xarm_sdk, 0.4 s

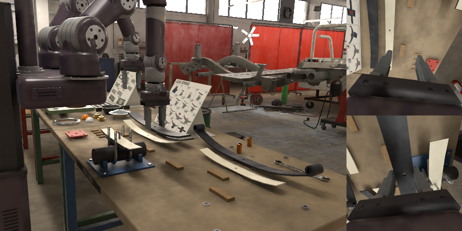R 334 -97 168, 1 0 -100, -100 1 -1, 45. L 417 298 265, -1 0 -100, -100 1 1, 58. Base. Camera -170 -1039 425, 51 83 -20, 85 -52 2
right.set_servo_cartesian([333.7, -97.1, 168.5, -179.5, 0.2, -90.6])
right.set_gripper_position(406)
left.set_servo_cartesian([416.9, 297.7, 264.6, 179.5, -0.2, -90.3])
left.set_gripper_position(524)
base.move(0.0, 0.0, 0.0)

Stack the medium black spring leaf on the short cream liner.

right.set_servo_cartesian([265.2, -19.6, 177.9, -179.6, -0.1, -90.0])
right.set_gripper_position(314)
left.set_servo_cartesian([417.1, 298.1, 264.8, 179.6, -0.2, -90.3])
base.move(0.2, -0.2, 0.0)
